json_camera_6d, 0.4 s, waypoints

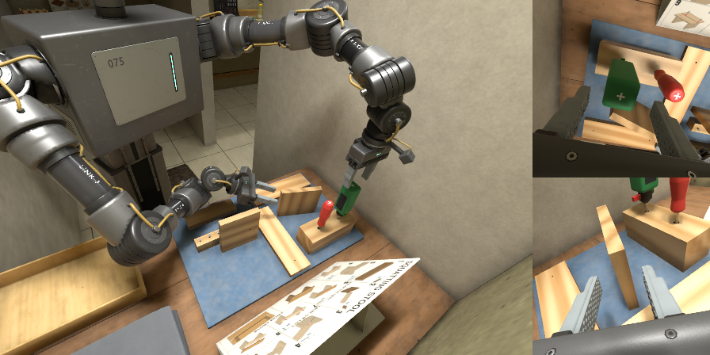R 22 60 836, 90 28 33, 6 68 -73, 46. L 258 4 703, -9 73 68, -85 29 -43, 68. Base. Camera 723, 9 -73 -68
{"right": {"position": [0.022, 0.060, 0.836], "rotation": [0.425, -0.675, -0.602, 0.055, 0.684, -0.728], "gripper": 0.046}, "left": {"position": [0.258, 0.004, 0.703], "rotation": [0.512, 0.618, -0.596, -0.854, 0.293, -0.430], "gripper": 0.068}, "base": [0.000, 0.000, 0.000]}

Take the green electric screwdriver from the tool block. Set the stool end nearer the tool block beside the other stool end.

{"right": {"position": [0.034, 0.064, 0.841], "rotation": [0.426, -0.676, -0.602, 0.055, 0.684, -0.728], "gripper": 0.046}, "left": {"position": [0.257, 0.016, 0.714], "rotation": [0.510, 0.618, -0.598, -0.855, 0.293, -0.427], "gripper": 0.068}, "base": [0.000, 0.000, 0.000]}
